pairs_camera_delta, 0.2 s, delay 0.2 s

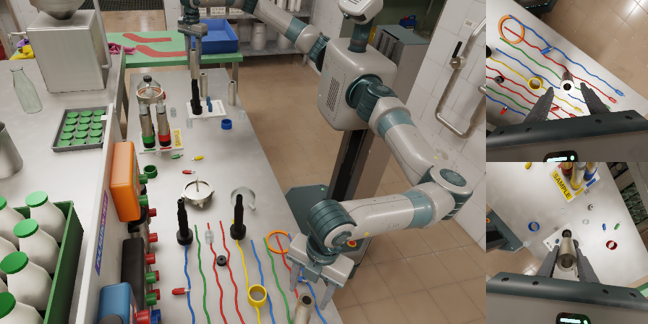R -223 -467 1495, -4 77 64, -86 -35 37, 42. L 156 314 776, -3 77 64, 83 38 -42, 68. Base. Camera 888, 4 -77 -64

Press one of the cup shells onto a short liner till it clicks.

R: position x=-2 y=+41 z=+31 grip=-12 | L: position x=-1 y=+39 z=+32
